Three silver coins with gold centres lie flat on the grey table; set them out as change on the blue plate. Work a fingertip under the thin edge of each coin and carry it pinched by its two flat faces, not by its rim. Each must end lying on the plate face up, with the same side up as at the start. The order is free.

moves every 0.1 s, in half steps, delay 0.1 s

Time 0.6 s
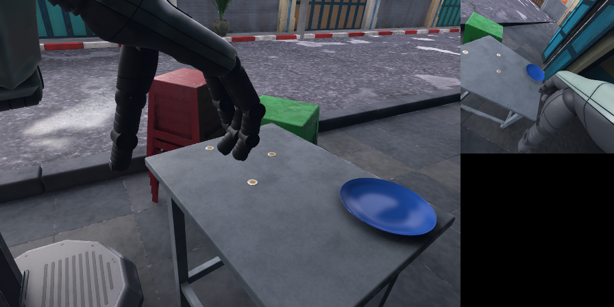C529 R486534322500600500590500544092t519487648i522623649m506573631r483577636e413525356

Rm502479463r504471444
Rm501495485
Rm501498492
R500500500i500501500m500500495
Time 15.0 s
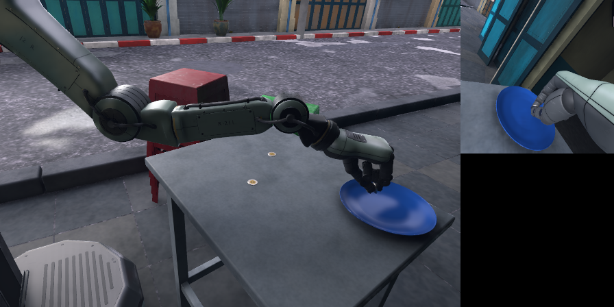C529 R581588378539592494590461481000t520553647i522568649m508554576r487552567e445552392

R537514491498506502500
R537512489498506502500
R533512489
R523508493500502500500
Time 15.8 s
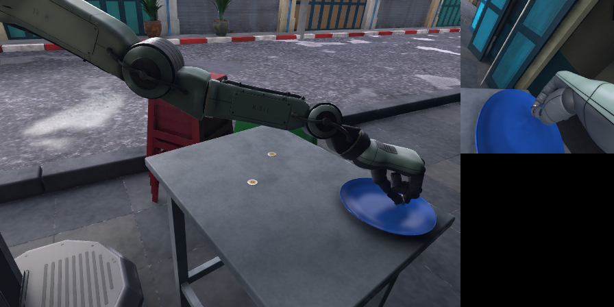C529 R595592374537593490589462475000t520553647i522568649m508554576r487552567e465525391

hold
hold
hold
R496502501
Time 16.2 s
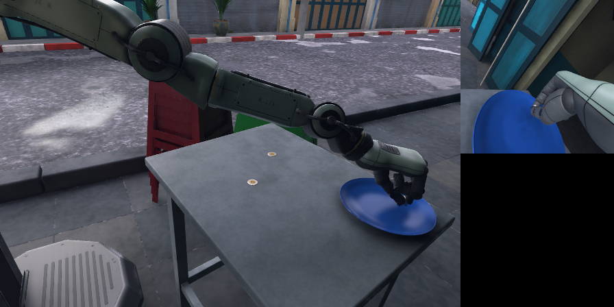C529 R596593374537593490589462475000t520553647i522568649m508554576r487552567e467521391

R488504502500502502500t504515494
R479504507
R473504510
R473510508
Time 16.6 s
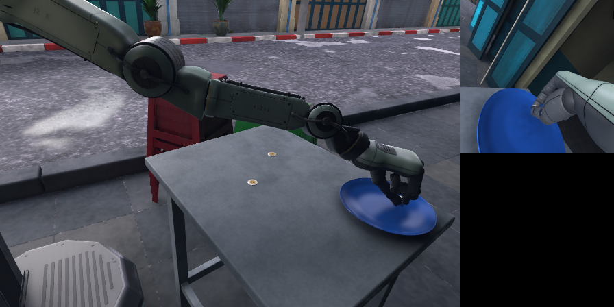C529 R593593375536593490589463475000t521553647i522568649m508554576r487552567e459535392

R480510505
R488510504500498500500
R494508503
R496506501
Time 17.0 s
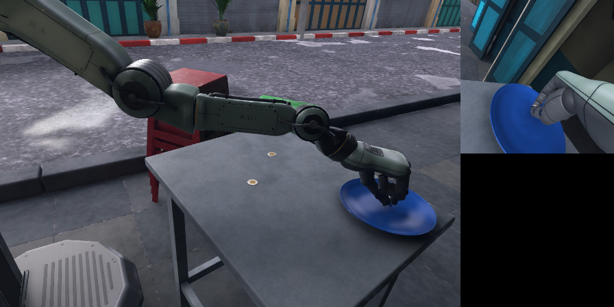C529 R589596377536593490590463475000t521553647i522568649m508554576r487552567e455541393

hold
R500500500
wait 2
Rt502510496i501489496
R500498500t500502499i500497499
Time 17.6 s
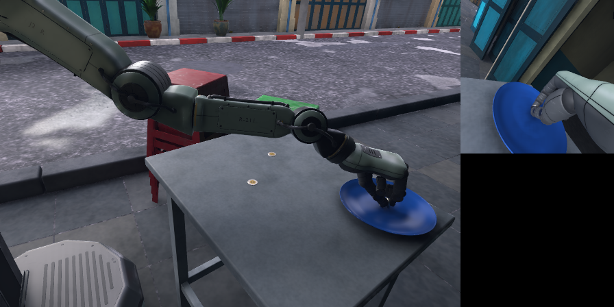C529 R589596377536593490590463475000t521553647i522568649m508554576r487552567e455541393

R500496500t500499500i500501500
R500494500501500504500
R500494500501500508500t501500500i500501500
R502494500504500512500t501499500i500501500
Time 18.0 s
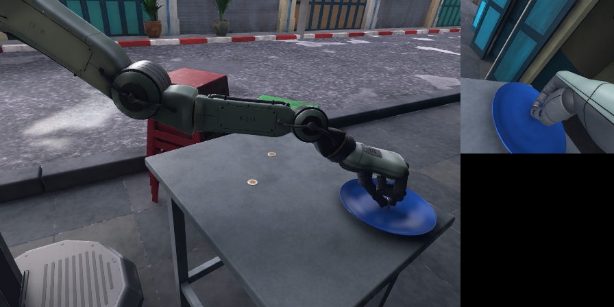C529 R588596377535593491590464475000t520551647i522570650m508554576r487552567e455540393

R500496500504500516500t501496500i500503500
R500494500504500518500t500487501i499509500m500498504r500498504
R498492500504500518500t499486501m500499504r500499506
R498488500504500518500m500499509r500499506
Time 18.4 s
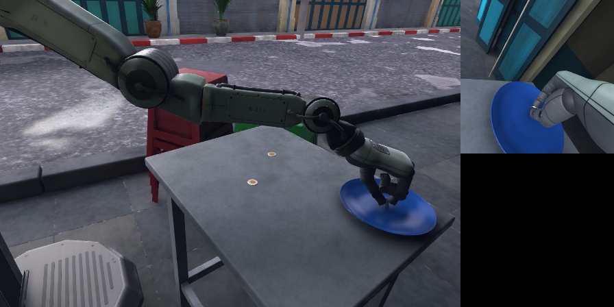C529 R588594377523597494594476474002t521543648i522576650m508553578r487550569e462531392

R498482500506500517500i499501500m500501506r500499507
R500474500506500517500t499498500i499499500m500500504r500499506
R498482500m500500503r500499505
Rm500500503
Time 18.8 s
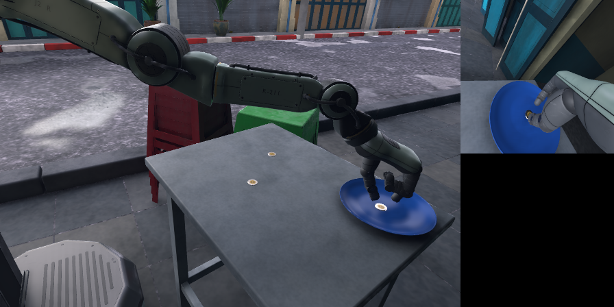C529 R587591377512599497596488474011t520536648i521579650m508553585r487549577e467521390

hold
Rm499500503
Rt500501500
R490496503498498502500t500504500i500496500
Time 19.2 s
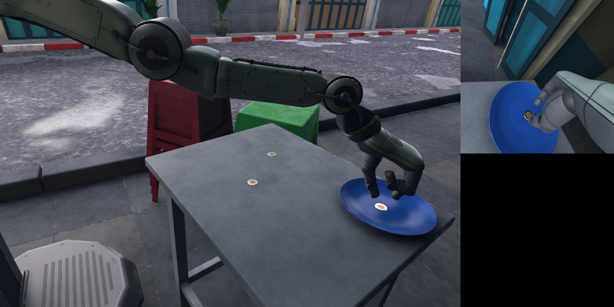C529 R587590377511599498596489474011t519535648i520578650m508553589r487549579e467520390

R481492507498494502500m500500501
R475492510500492502500
R471492510500490502500t500502500i500498500
R461492513500490502500t500498500i500501500
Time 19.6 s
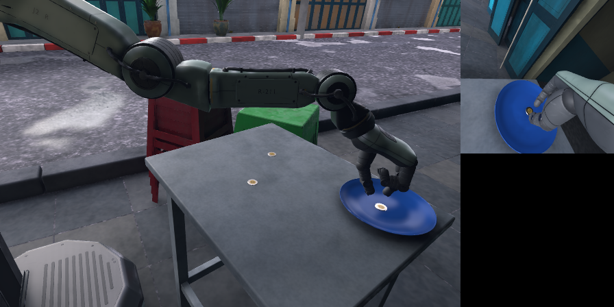C529 R583589378509600497597490478005t519539648i521575650m508552590r487549579e462529391

R454492515500488502500t500499500i500499500
R450490517501488504500t501507498i501492498m500500498r500500499
R450492517499482506500t501516496i502485496m500499496r500500496
R448496519499472506500t500498501i500502501m500500499r500499500
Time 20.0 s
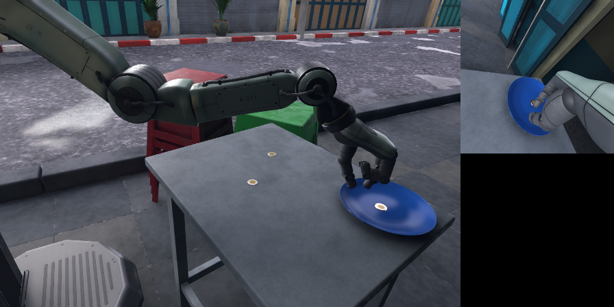C529 R571586382507600498599492490000t520545647i522567648m508552588r487549578e452545391

R438498521499468508500t499494502i499507502m500500502r500500502
R425500525499466508500i499508502r500500503
R417500528501466508500
R415500530501466508500
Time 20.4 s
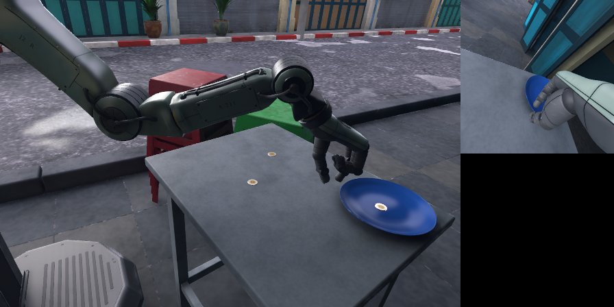C529 R555586388504600498599497515004t519539649i521573650m508552590r487549580e442555391

R417500530499466510500
R417502528499466510500
R423502527499468510500
R433504524499468510500
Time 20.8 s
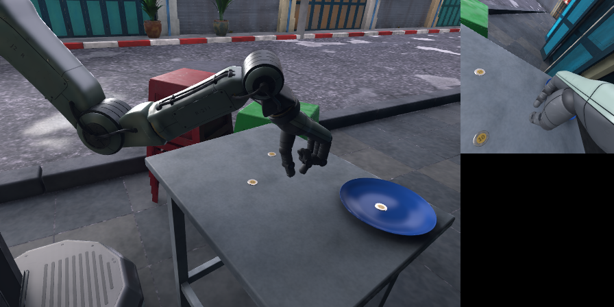C529 R537586394499600497592502539004t519539649i521573650m508552590r487549580e433562391

R433512524501472508500
R427522524501478506500
R431532524501484506500
R444540520501486506500
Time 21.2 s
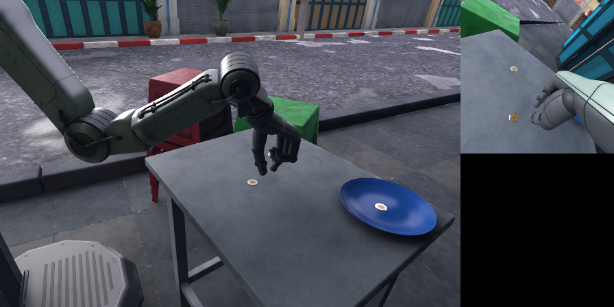C529 R521590399496600496584506555004t519539649i521573650m508552590r487549580e424568392

R465540513
R487532506
R496518501
hold
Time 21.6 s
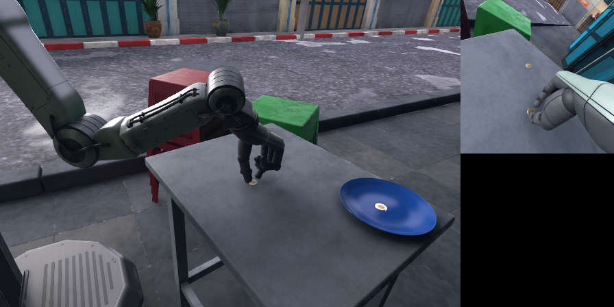C529 R516597401494600496582507557004t519539649i521573650m508552590r487549580e419571393

hold
R498502498
R493504495
R487504492
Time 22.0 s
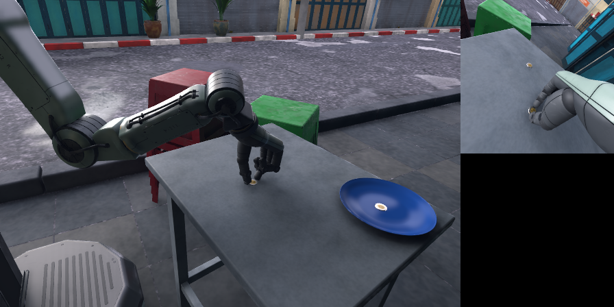C529 R515598400494600496582507557004t519539649i521573650m508552590r487549580e418571393

R478502487
R462502475
R446502463
R433502455
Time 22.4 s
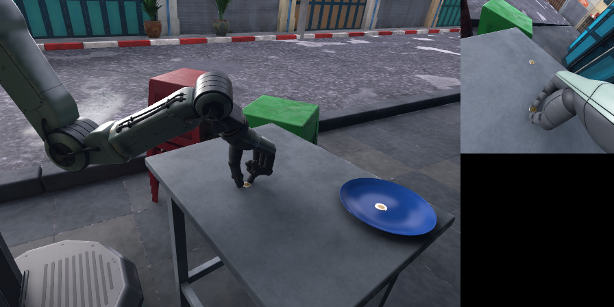C529 R508598395495600496582506557004t519539649i521573650m508552590r487549580e412574392

R424502448
R420502445
R420502447i499499501
R422502450498498502500
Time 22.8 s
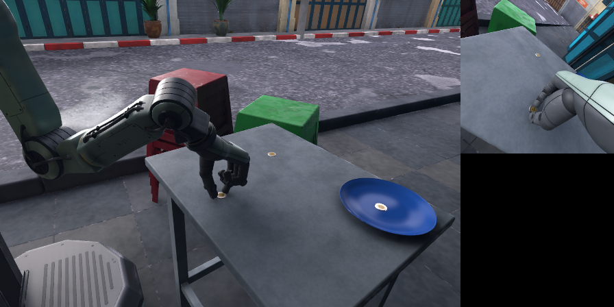C529 R491598383495600497582506557004t519539649i521574650m508552590r487549580e400578390

R431502453
R444504463
R460504473502500502500i500499499
R473506482509500491500
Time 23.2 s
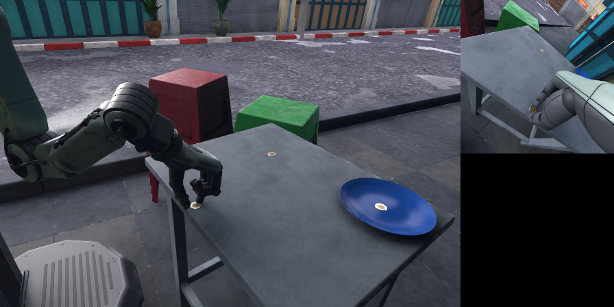C529 R479597375496600497581505558004t519539649i521573651m508552590r487549580e392580390

R482508486517500477500
R486510490520500471500
R489512491522500469500
R489512493522500469500
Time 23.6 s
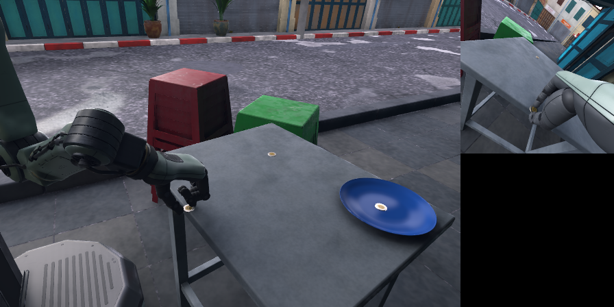C529 R476599373513599510580484557004t519539649i521573650m508552590r487549580e385581392

R489512493522500469500
R491514493522500469500
R493514493522500469500
R493514495522502469500i500500499
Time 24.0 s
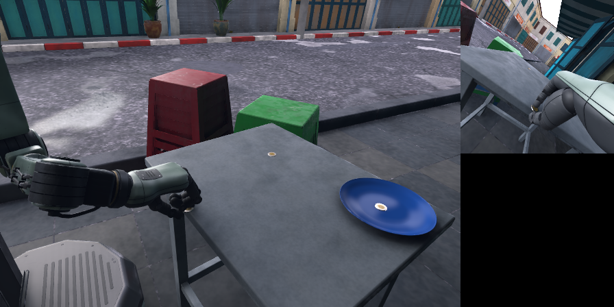C529 R475600373539588528571452551005t519539649i521574650m508552590r487549580e376582398

R493514495522502469500
R494514497522500469500i500499499
R495512497520500471500i500498500
R497508496514500482500i500498500
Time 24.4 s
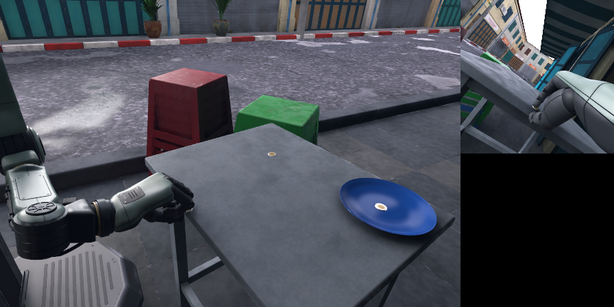C529 R474602372558570541557429541005t519539649i521575650m508552590r487549580e374582400

hold
R502502500i500497500
hold
Rt500502500i500499500
Rt500505500
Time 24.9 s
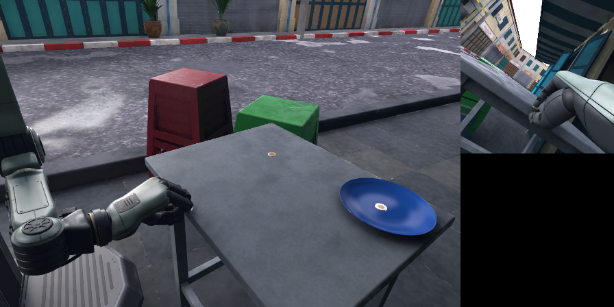C529 R474602372560568543555426539005t519539649i521574651m508552590r487549580e374582400

Ri500500499
Rt500505500
Rt500505500
Ri500501500
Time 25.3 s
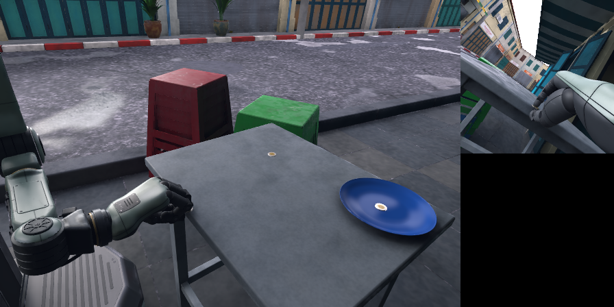C529 R474602372560568542555427539000t519545649i521575650m508552590r487549580e374582400

Rt500505500
Rt500501499i500498500
Rt501505498i501494499m500500498r500500498
Rm500500496r500500497
Ri501493498r500500496
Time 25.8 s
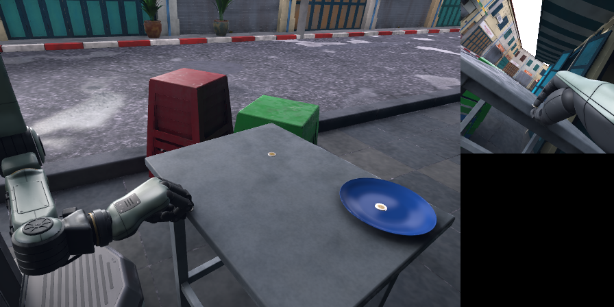C529 R474602372560568542555427539000t520549648i521575650m508553589r487549579e374582400

R500500500t500504499i501493498m500500497
R500496502t500505499i501492498m500500497r500501497
R500494502t500506498i501491498m500500497
R500492500t500506498m500500497r500501498
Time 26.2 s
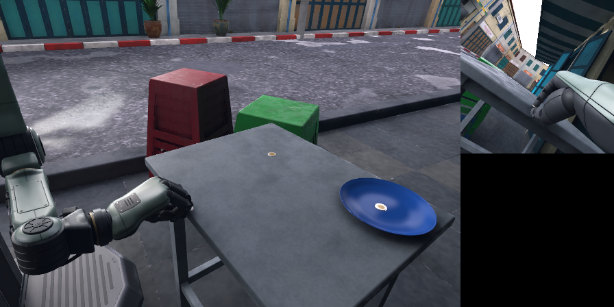C529 R475602372560568542555427539000t520551648i521573650m508553584r487549575e374582400

R500488500t501507498i501492498r500500498
R500484500t501508497i501491497m500500498r500500498
R500478500t501508497i502491497m500500498r500500498
R502470500t501509497i502490497m500500498r500501498
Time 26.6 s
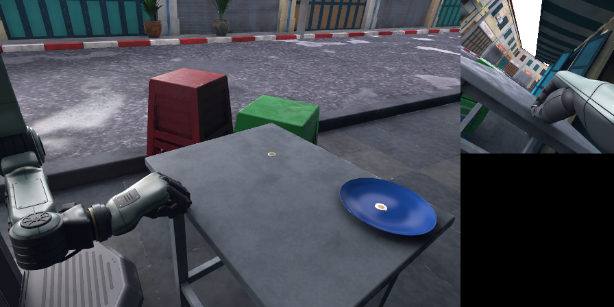C529 R475599372560568542556427539000t520554647i522570649m508553582r487550572e374582400

R512466502500506502500i502489496m500500498
R527464504499512506500t501510496i501488496r500501498
R552458509499516508500t502511495i502487495m500501498
R576454512499520510500t501512495i502486495
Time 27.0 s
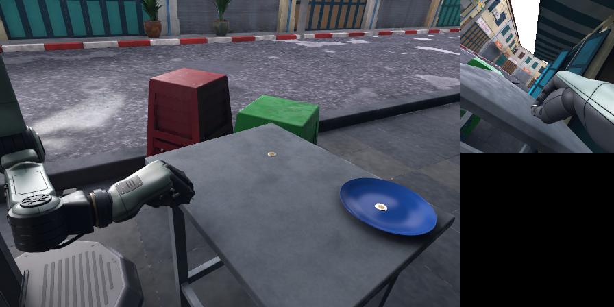C529 R478592373560570539559428537000t520554647i522570649m508553580r487551571e374582400

R587468512498524512500t502513495i503485495m500501498r500500499
R588484512498528512500t502514495i503484494m500500498r500501498
R593492513497528510500
R599496514497524508500
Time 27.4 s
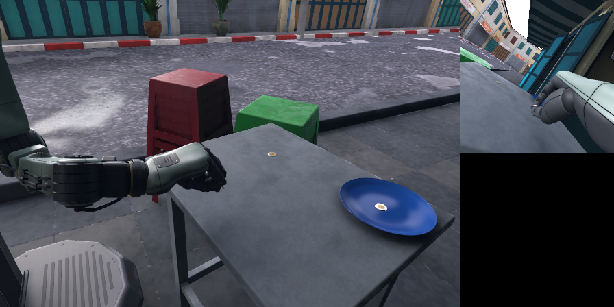C529 R498586375558577527573436525000t520554647i523570649m508554577r487551568e379582397

R603498514497522508500
R605498512497522508500
R605498514497524510500
R603498514497524510500
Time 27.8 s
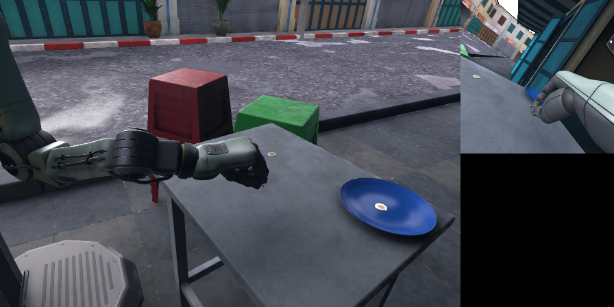C529 R521585377555582516581443513000t520554647i523570649m508554577r487552568e392580392

R603498514497522508500
R605500514497522508500
R605500514497522510500
R603500514495522511500
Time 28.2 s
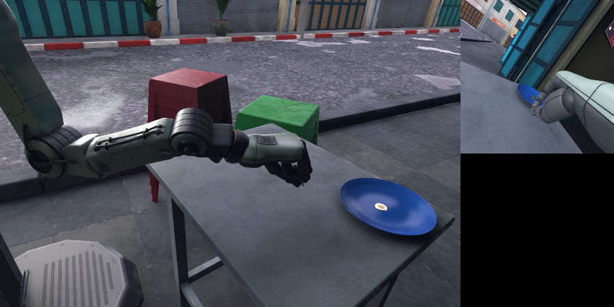C529 R541585380551586507586449502000t520554647i523570649m508554577r487552568e406576392

R603500514495524511500
R601500514495526511500
R594506511497522510500
R586512510497516508500
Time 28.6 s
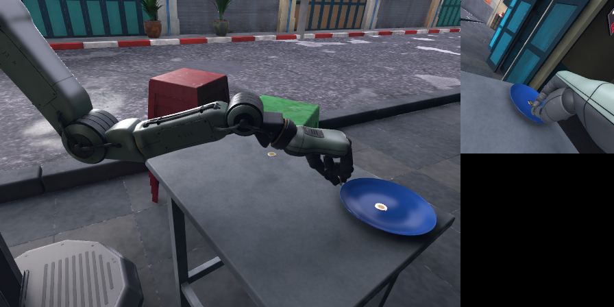C529 R566586383542591496589458485000t520554647i523570649m508554577r487552568e432563394

R576518510499512504500
R564520507498508502500
R557522506498508502500
R551520505498508502500
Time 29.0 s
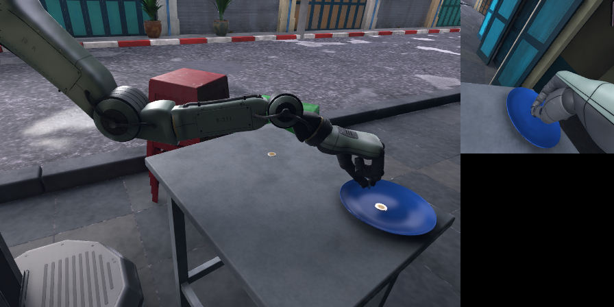C529 R580589385538592493590461479000t520554647i523570649m508554577r487552568e444554396

R541518504499506504500
R523512503
Rt503513495i502483494m500500499
hold
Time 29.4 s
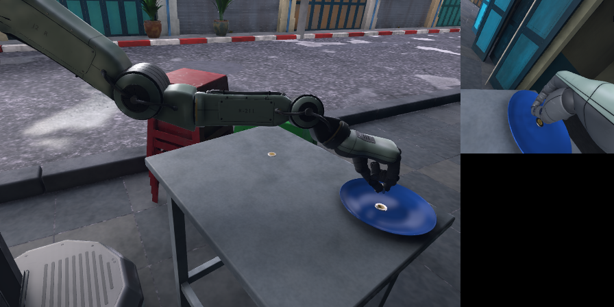C529 R589593385536593490590463475000t520554647i523570649m508554577r487552568e454542397

hold
R500508500
R500514500
R500514500
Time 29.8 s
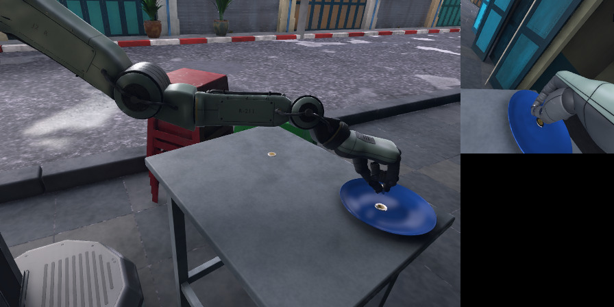C529 R589594385536593490590463476000t520554647i522569649m508554576r487552568e454542397

R500510500
R500506500
R500504500
hold
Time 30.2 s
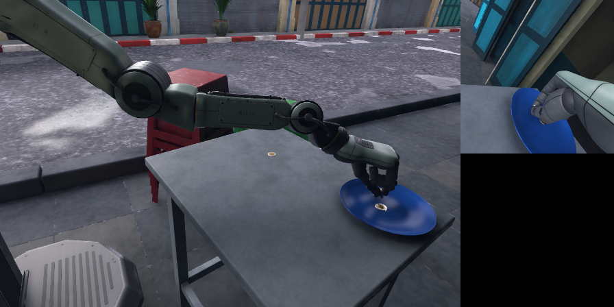C529 R589596385536593490590463476000t520554647i522569649m508554576r487552568e455542397

hold
hold
Rt502507497i501492497
R500498500t501500500i500499500
R500496500500500502500t500499500i500501500
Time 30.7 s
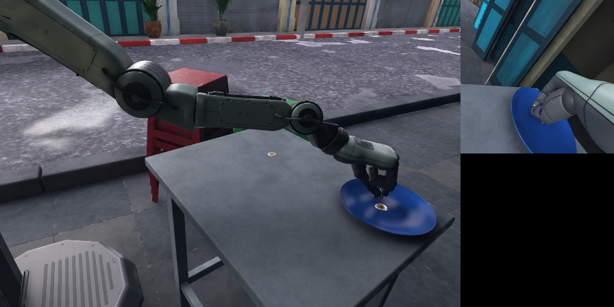C529 R589596385536593490590463476000t520553647i522570649m508554576r487552568e455542397

R500494500501500504500
R502494500503500508500t500499500i500501500
R502494500504500512500
R500494500504500516500t500495500i499505500m500500501r500500501
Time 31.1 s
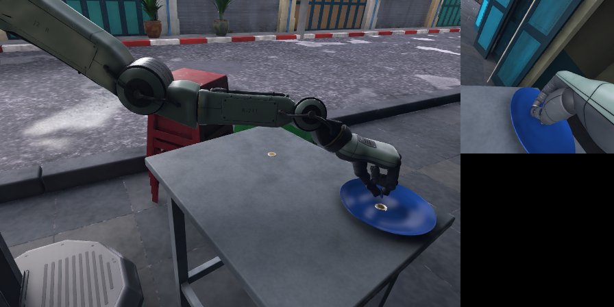C529 R589595385531595492592468475000t520551648i522572650m508554576r487552568e457538397

R498494500504500518500t500485501i499509500m500500502r500498505
R498492500504500518500i498509500m500499508r500497508
R498488500504500518500t499489501i499505500m500499506r500497508
R500480500504500518500t499495500i499500500m500497506r500499506
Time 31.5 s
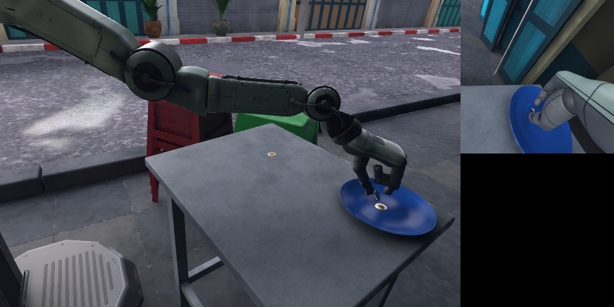C529 R588594386518598495595482474010t520537649i520581650m508553582r487549575e463530396

R500474500504500516500i500498500m500500506r500500504
R500482500503500510500i500497500m500500506
Rt500499500m500502504
Rm499501502
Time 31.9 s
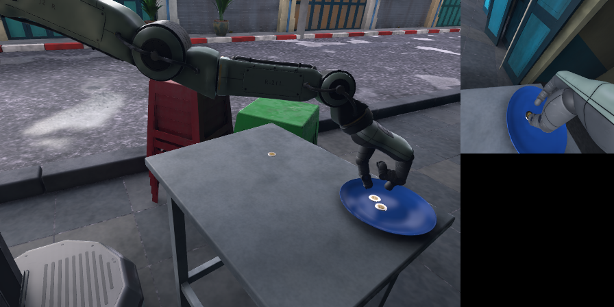C529 R587590386510599497596490474011t519535648i520578650m508552588r487549579e467521395

R500498500
Rm500500501
Rm500500501
R498500502t500501500i500499500r500500501
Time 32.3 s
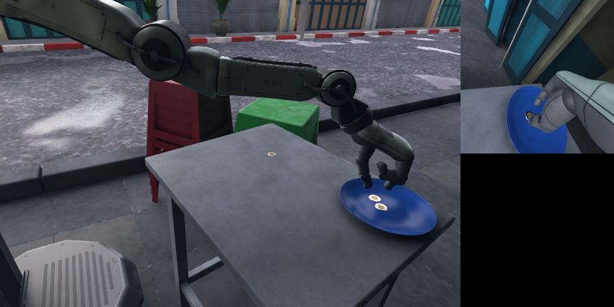C529 R587590386510599497596489474011t519535648i520578650m508552589r487549579e467522395

R489496512500496502500t500504500i500496500
R479490521500490502500
R472488528498488502500t500501500i500499500
R463490536498488502500t501506498i501493498m500500498r500500498
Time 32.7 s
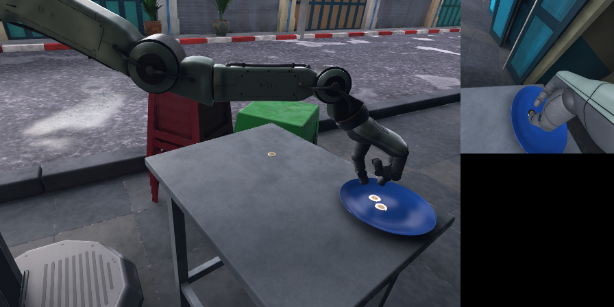C529 R584589389509600498597490478006t519538648i521575650m508553590r487549580e463528396

R457490542501486504500t500501500i500498500m500499500r500499500
R455492543501482504500t500504499i500495499m500500499r500500499
R459492542499474506500t500509497i501491497m500500497r500500497
R456498545499468508500t500497501i500502501m500500501r500500501
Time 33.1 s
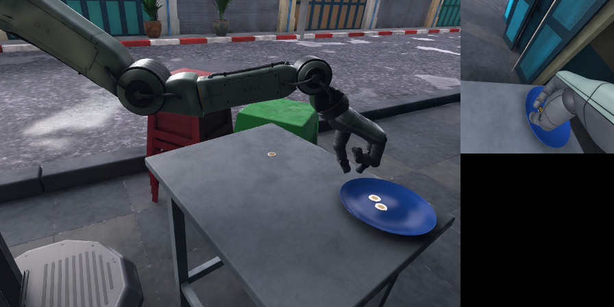C529 R574586399507600498600493494000t520543647i522569649m508552588r487549578e454543399

R449498554499468508500t500498501i500502501m500500501r500500501
R442500561499468508500t500502500i500498500m500500499r500500499
R438500563501466508500t500498501i500503501m500500501r500500501
R436502563501466508500m500500501r500500501
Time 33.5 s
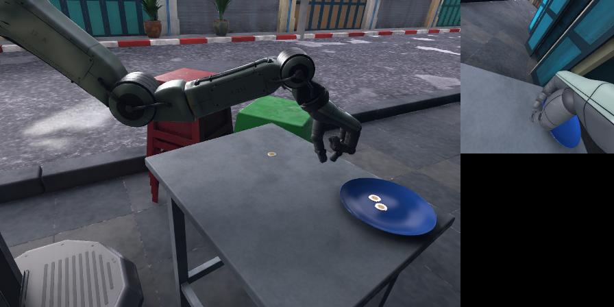C529 R561586412503600498598498519000t520544647i522568649m508552588r487548578e447551401

R438502563499466508500i499505501
R440502561499466510500
R447502554499468510500
R451508551499470508500
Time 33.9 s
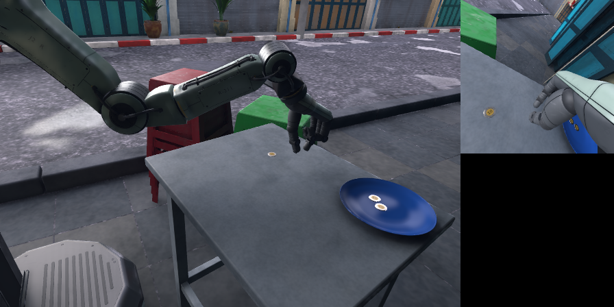C529 R547586424498600497590503543003t520540649i521572650m508552589r487549580e442555404

R447516556501476506500
R445528556501482506500
R454538547501486504500
R468540533501490504500
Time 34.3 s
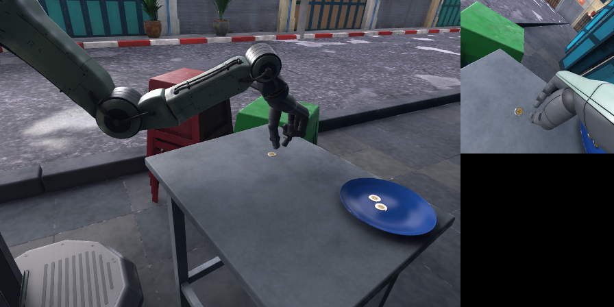C529 R536592436495600496583506556003t520540649i521573650m508552589r487549580e436561407

R484534518
R495522505
R498510500
hold
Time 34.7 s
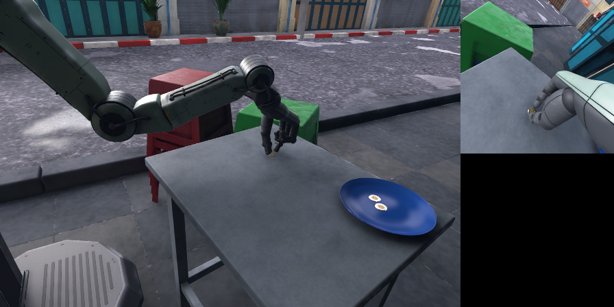C529 R534597438494600496582507557003t520540649i521573650m508552589r487549580e433562408

hold
R496502499
R491504495
R486504490
R480502485
